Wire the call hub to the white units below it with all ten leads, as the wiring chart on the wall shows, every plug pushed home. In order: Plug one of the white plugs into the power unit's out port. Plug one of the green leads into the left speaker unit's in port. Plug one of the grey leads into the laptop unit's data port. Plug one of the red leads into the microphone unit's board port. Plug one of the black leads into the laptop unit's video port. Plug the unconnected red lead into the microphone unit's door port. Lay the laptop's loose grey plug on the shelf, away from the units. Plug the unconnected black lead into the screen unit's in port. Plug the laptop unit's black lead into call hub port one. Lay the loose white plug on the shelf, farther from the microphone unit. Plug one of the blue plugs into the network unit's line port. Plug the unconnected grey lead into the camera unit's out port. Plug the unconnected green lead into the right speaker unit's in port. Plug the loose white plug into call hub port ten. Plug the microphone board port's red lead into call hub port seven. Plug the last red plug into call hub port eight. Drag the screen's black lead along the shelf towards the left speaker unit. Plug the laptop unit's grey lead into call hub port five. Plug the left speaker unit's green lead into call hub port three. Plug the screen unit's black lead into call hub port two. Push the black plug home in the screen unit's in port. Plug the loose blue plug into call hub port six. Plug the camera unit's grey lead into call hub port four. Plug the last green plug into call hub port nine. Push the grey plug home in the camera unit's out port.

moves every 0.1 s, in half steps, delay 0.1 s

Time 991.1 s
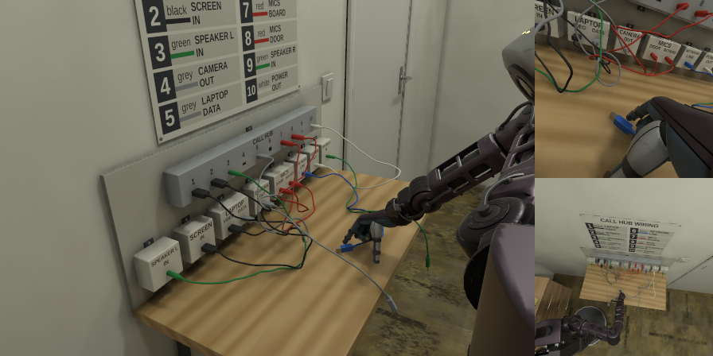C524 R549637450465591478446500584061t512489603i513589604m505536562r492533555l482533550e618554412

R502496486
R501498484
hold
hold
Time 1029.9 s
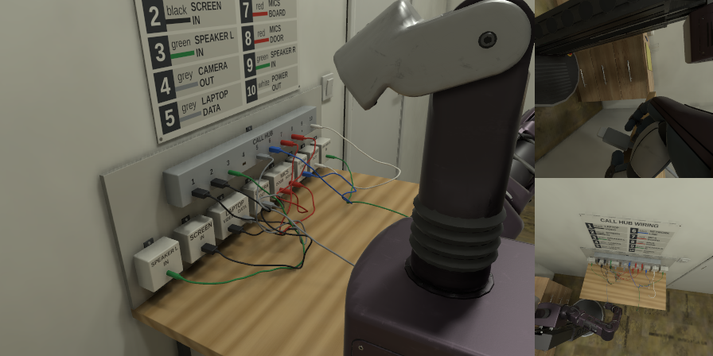C524 R556649417443581513470494405018t514518590i514561591m506536562r492534556l482532550e608558406

hold
hold
R497498499500500500500
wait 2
R497500499t500505500i500496500
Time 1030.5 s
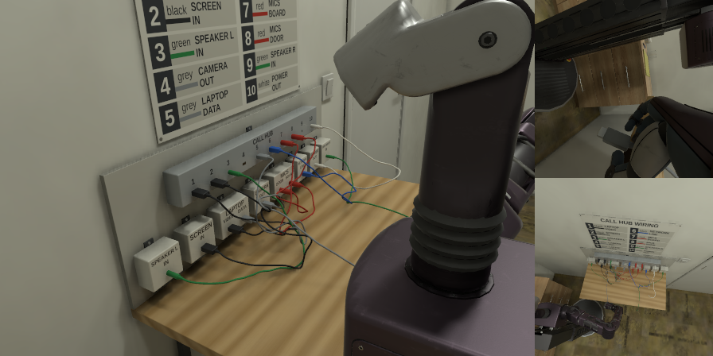C524 R556649417442581509474492404018t514518590i514561591m506536562r492534556l482532550e607559408

R496502500
Ri500496500
R497500499i500496500
Rt500501500i501496500
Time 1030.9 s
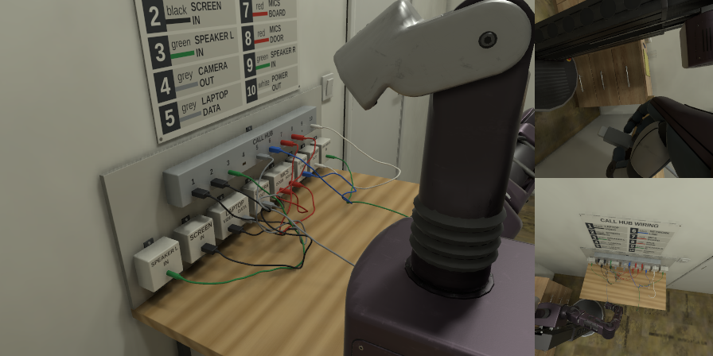C524 R556650417442581509474492404011t515523590i514556591m506536562r492534556l482532550e607559408

Rt500498500i501496500
Rt499496500i500496500
Ri500496500
Ri500496500
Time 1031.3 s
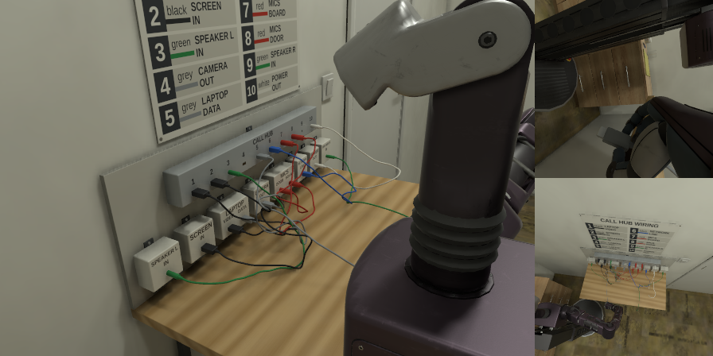C524 R556650417442581509474492404010t514522590i515552591m506536562r492534556l482532550e607559408

R499498498i501496500
R508494494i501496500
R516486488i500499500
R516476488t501510497i501493495m500500499r500500498l501501499
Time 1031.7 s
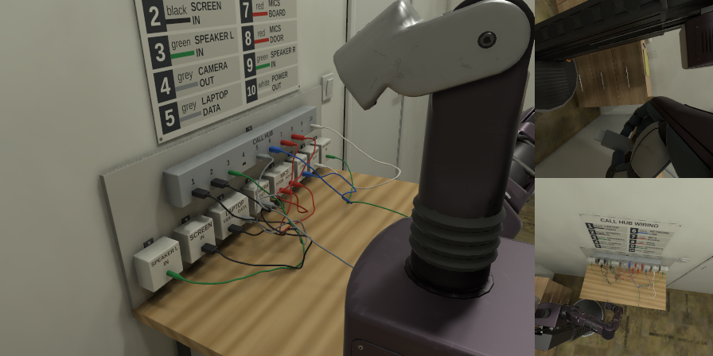C524 R556649416442581509473492404010t514519590i516548592m506536562r492534556l482532550e607559407

R509468491t502520492i503485489m500500497l501500498
R501464497t503524488i504481485r500500497l501500498
R497462499t503522489m500500497l500500498
R496462502t503523487i505479484m500500497r500500498l501500498
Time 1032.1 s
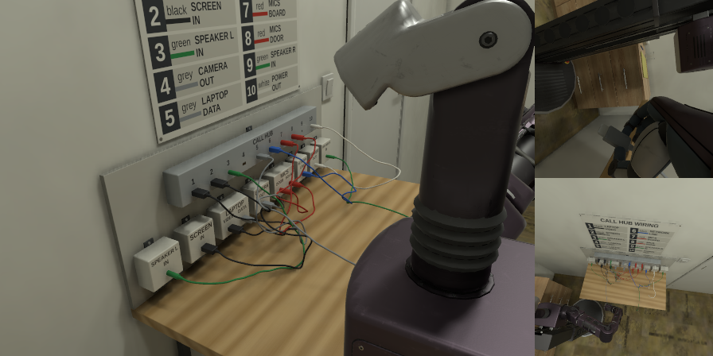C524 R559643415442581509473492404005t514524590i516547591m506536559r492534554l482533548e609554403

R496466500r500500498l501500498
R497480499m500500497r500500498l500500498
R497492499
Rm500500498r500500498l500500498
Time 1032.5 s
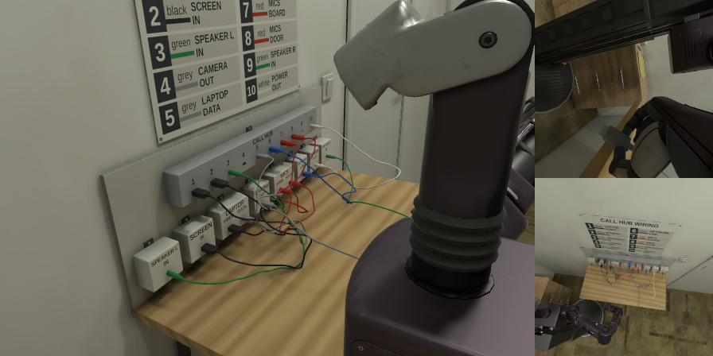C524 R559637415443581509474492404005t514525591i515548591m506536556r492533551l482533545e610550401

hold
Rt503522485m500501498r500501498l500501499
R493490503500502496500
R485476510498504487500
R474458519496508478500e487472500
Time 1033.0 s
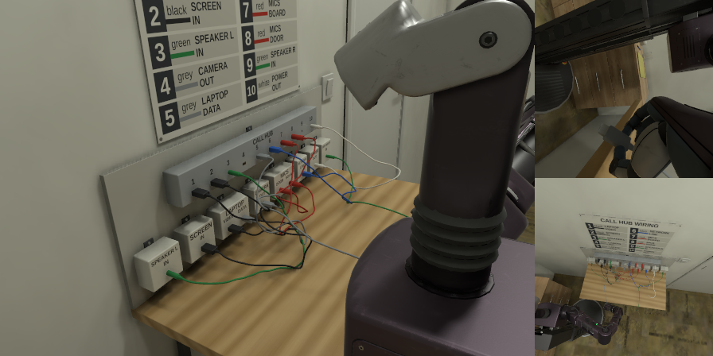C524 R558636416444582509473492404005t514525591i515548591m506537553r492534548l482534544e610549401

R464444526494510469500r500501499l500501499
R459434531494512465500
R458432529494512465500
R462440527495512467500
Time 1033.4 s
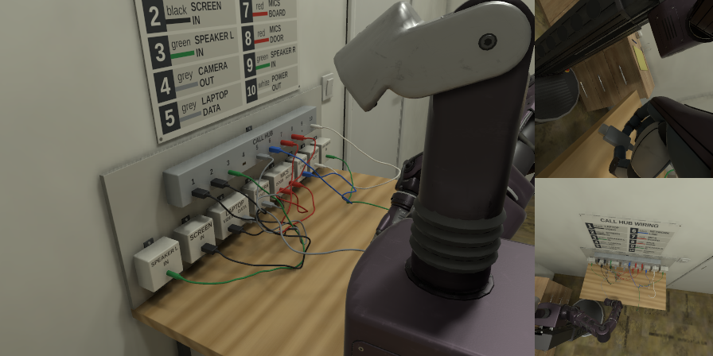C524 R552625421464593509465496407005t514525591i515548591m506537553r492535548l482535543e605542401

R466450523496510473500r499501499
R476466516498508481500
R487484506
R496496502
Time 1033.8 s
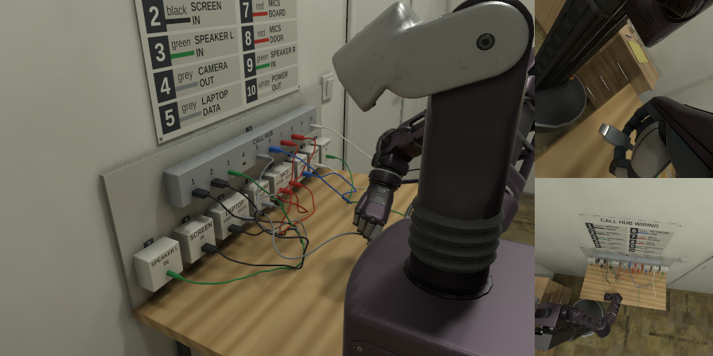C524 R547616425481598509458500409005t514525591i515548591m506537553r491536547l482535543e598535404

hold
hold
hold
R497498499500498500500
R497498504499492498500
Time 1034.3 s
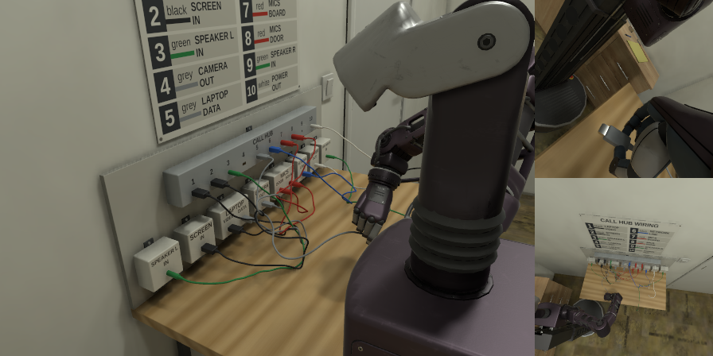C524 R547616425481598509458500409005t514525591i515548591m506537553r491536547l482535543e598535404

R498498510498484496500
R496500515500476496500
R496500520501470493500e473508531
R495498522500464491500e464506535
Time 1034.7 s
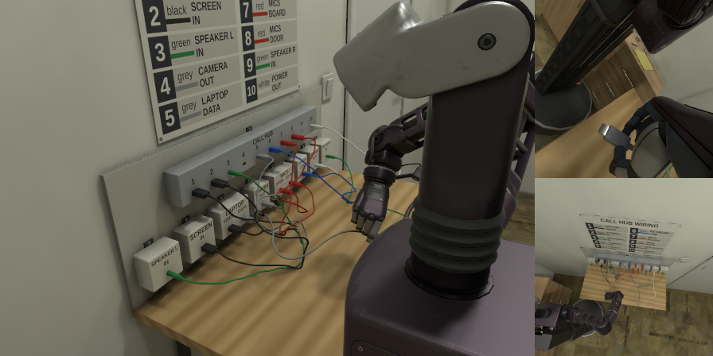C524 R547616427482598506468500405005t514525591i515548591m506537553r491536547l482535543e596536407

R492496526500460491500e457508536
R491494528502456490500e453510536
R491494527502460490500e447496528
R491494522503466492500e435478522
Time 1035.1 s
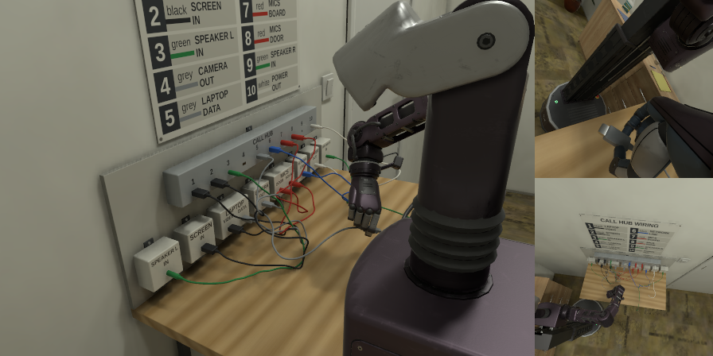C524 R546615433488599502498502400005t514525591i515548591m506537553r491536547l482535543e588537413

R492494520504468494500e421464515
R489492523504462494500e403460511
R483490530505450491500e384462507
R473484546509426487500e363466501
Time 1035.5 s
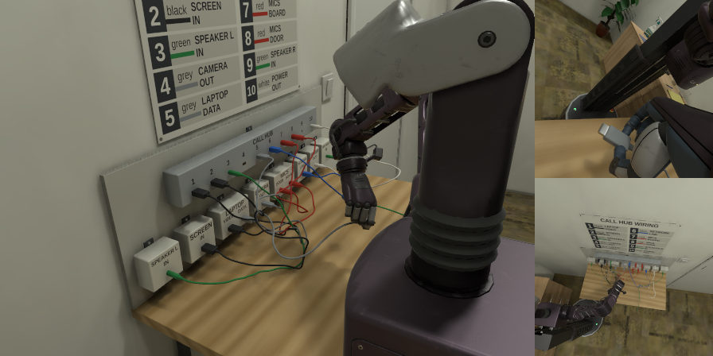C524 R545614437492600501520503402005t514525591i515548592m506537553r491536547l482535543e572531417

R455476564516392483500e364474494
R441470568519376484500e407486491
R438468561521382488500i505478484e463494493
R443470552522396494500e504498498
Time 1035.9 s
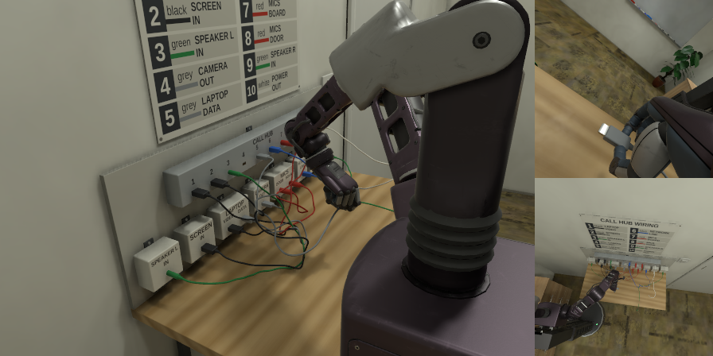C524 R535609451500600508583505444005t514525591i515548592m506537553r491536547l482535543e548526416

R442470545522404500500e525500501
R437468541522408505500e535502503
R428464539523406507500e536500501
R420460536522406509500e538500500
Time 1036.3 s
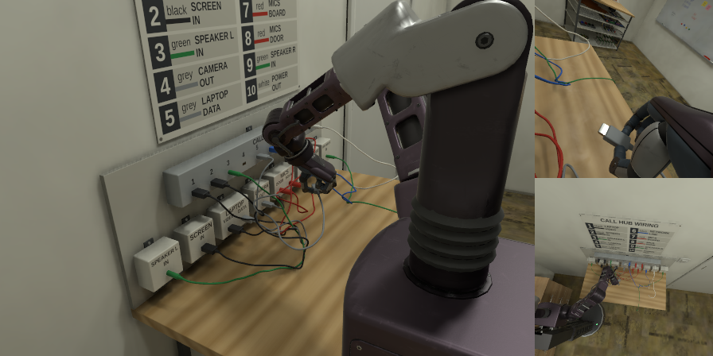C524 R523604461491598519599508509005t514526591i515548592m506537553r491536547l482535543e550526416

R418458532519410513500e544508504
R423462525516422515500e550520512
R432464519514434515500e551530518
R444470513510448515500e542530518
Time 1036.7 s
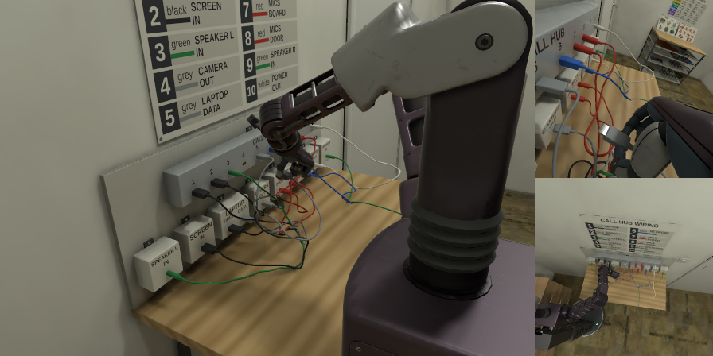C524 R506596467472594519576510564005t514526591i515548592m506537553r491536547l482535543e557527417

R460478508505464511500e531526514
R475484503503478507500e520518508
Re512512506
hold
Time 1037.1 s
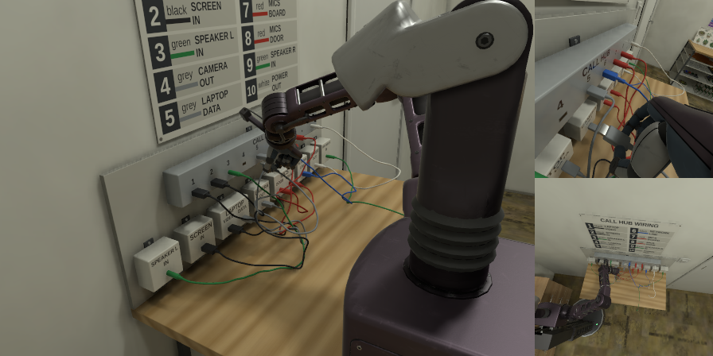C524 R499593469463592515560512579005t514526591i515548592m506537553r491536547l482535543e562532420

R501498497501500502500
hold
hold
R499500498
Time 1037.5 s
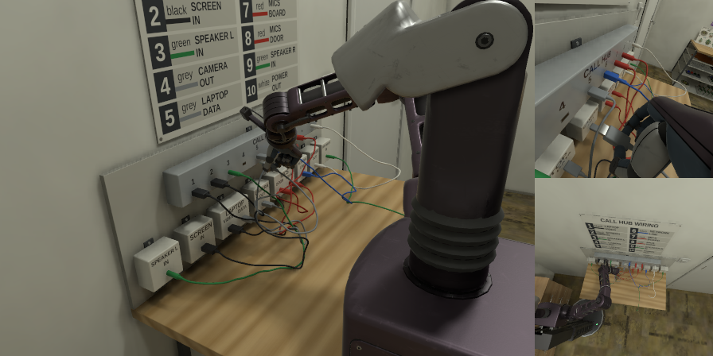C524 R499592469461591515559512580005t514526591i515548592m506537553r491536547l482535543e563533420

hold
R487506506502502499500
R471516514502506499500
R458518522502508499500
R454514524502506499500
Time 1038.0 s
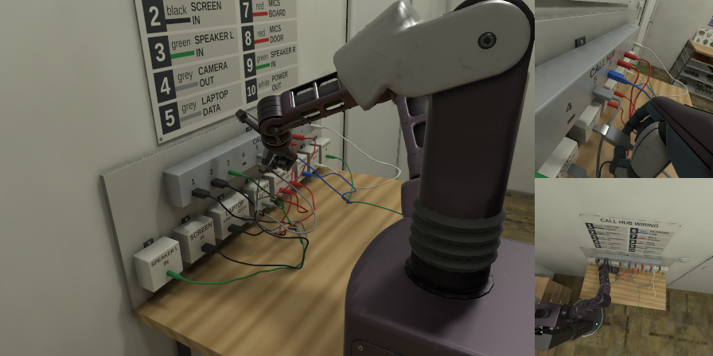C524 R495594471462591516561511579005t514526591i515548592m506537553r491536547l482535543e559533421

R467508518
hold
Rt504524483i506475480
hold
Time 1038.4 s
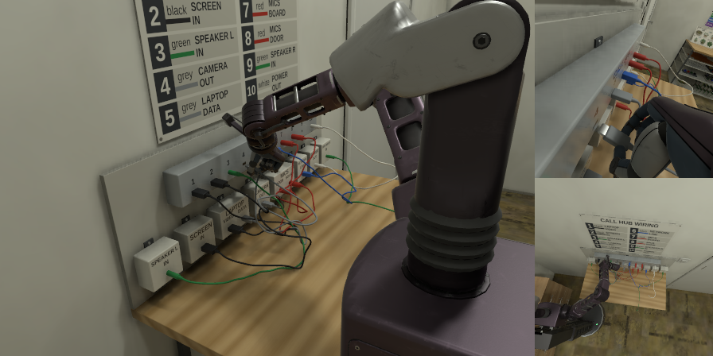C524 R490596474463591518562510577005t514526591i515548592m506537553r491536547l482535543e550533421

hold
R499498498
hold
hold
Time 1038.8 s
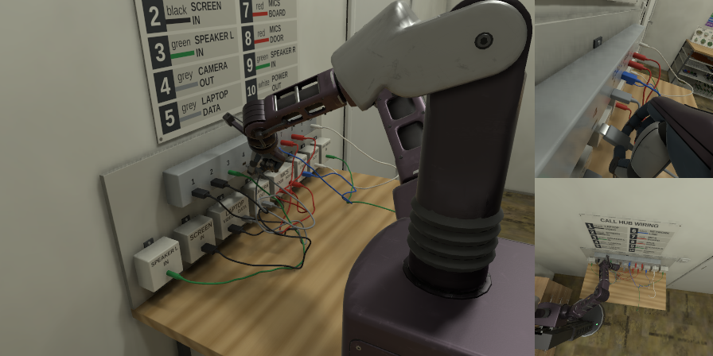C524 R490596474463591518562510577005t514526591i515548592m506537553r491536547l482535543e550533421

hold
hold
hold
R499496498497500493500
R497492499491500486500
